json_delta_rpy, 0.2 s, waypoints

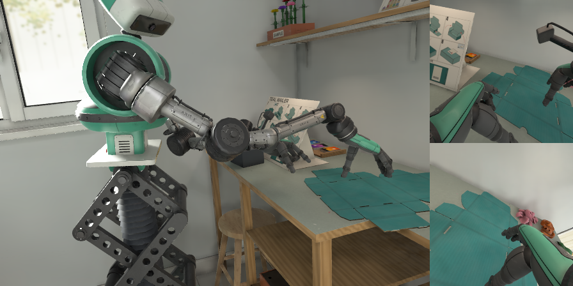R 686 -148 79, 1 4 -100, 99 -17 1, 96, tips 15 -12 123, 21 106 124, 4 106 125, -13 107 122, -28 104 102. L 529 -36 90, 49 -51 -71, -72 -70 0, 72, tips 15 12 123, 15 -106 124, 6 -44 75, -10 -40 66, -21 -39 60. Base. Camera 180 -1002 422, 7 97 -23, 99 -9 -9

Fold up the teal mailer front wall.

{"right": {"position": {"x": -2.0, "y": 9.1, "z": -0.4}, "rotation": {"roll": 0.5, "pitch": 0.9, "yaw": 0.0}, "thumb": {"thumb_x": -0.1, "thumb_y": 0.1, "thumb_z": 0.0}}, "left": {"position": {"x": 0.1, "y": -0.2, "z": 0.3}, "thumb": {"thumb_x": -0.1, "thumb_y": -0.3, "thumb_z": 0.1}, "index": {"index_x": 0.3, "index_y": -0.1, "index_z": 0.5}, "middle": {"middle_x": 0.4, "middle_y": 0.3, "middle_z": 0.6}, "ring": {"ring_x": -0.1, "ring_y": -0.1, "ring_z": 0.0}, "little": {"little_x": 0.5, "little_y": -0.1, "little_z": 0.4}}, "base": {"forward": 0.0, "left": -0.1, "turn_left": 0.0}}
